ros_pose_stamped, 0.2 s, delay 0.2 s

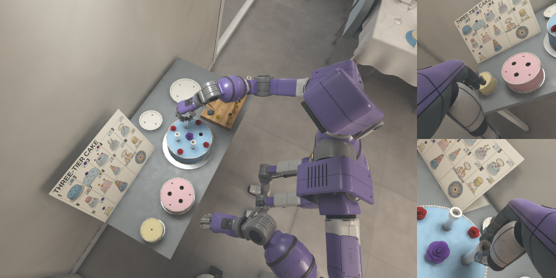R 609 -102 900, 0 0 -100, 96 26 0, 15, tips 17 29 124, 21 60 126, 7 59 124, -11 43 56. L 371 341 982, 0 0 -100, -100 0 0, 96, tips 15 12 123, 21 -106 124, 4 -106 125, -13 -107 122. Base. Camera 464 466 1901, 1 -44 -90, -98 -20 8
right_pose: {position: {x: 0.6093, y: -0.1024, z: 0.9003}, orientation: {x: 0.607, y: 0.794, z: 0.003, w: 0.000}}
right_gripper: {position: 0.0151}
right_thumb: {thumb_x: 0.0170, thumb_y: 0.0291, thumb_z: 0.1243}
right_index: {index_x: 0.0207, index_y: 0.0598, index_z: 0.1260}
right_middle: {middle_x: 0.0070, middle_y: 0.0585, middle_z: 0.1244}
right_ring: {ring_x: -0.0108, ring_y: 0.0429, ring_z: 0.0558}
left_pose: {position: {x: 0.3709, y: 0.3410, z: 0.9817}, orientation: {x: 0.707, y: -0.707, z: 0.000, w: 0.000}}
left_gripper: {position: 0.0960}
left_thumb: {thumb_x: 0.0150, thumb_y: 0.0120, thumb_z: 0.1231}
left_index: {index_x: 0.0211, index_y: -0.1057, index_z: 0.1242}
left_middle: {middle_x: 0.0040, middle_y: -0.1062, middle_z: 0.1253}
left_ring: {ring_x: -0.0126, ring_y: -0.1069, ring_z: 0.1215}
base: {forward: 0.0000, left: 0.0000, turn_left: 0.000}

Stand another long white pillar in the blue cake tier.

right_pose: {position: {x: 0.6082, y: -0.1028, z: 0.8743}, orientation: {x: 0.608, y: 0.794, z: 0.000, w: -0.001}}
right_gripper: {position: 0.0000}
right_thumb: {thumb_x: 0.0170, thumb_y: 0.0634, thumb_z: 0.1102}
right_index: {index_x: 0.0197, index_y: 0.0398, index_z: 0.1180}
right_middle: {middle_x: 0.0050, middle_y: 0.0445, middle_z: 0.1184}
right_ring: {ring_x: -0.0108, ring_y: 0.0429, ring_z: 0.0557}
left_pose: {position: {x: 0.3714, y: 0.3409, z: 0.9818}, orientation: {x: 0.707, y: -0.707, z: 0.000, w: 0.000}}
